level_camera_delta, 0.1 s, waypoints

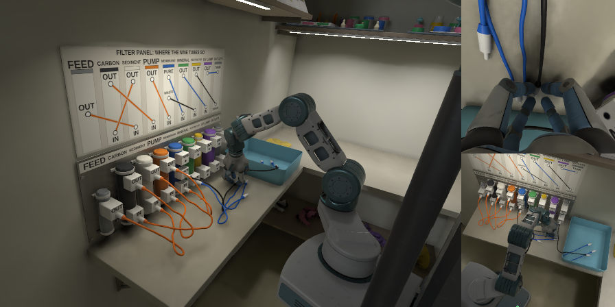R 75 594 1081, 10 94 33, -47 -24 85, 22, tips 0 -20 157, 21 0 157, 0 21 158, -20 0 158. Base. Camera 1472, 3 40 92, 100 -8 0

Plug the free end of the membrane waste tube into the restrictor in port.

R497503501500496500499t500500500i500500500m500500500r500500500 B500500500
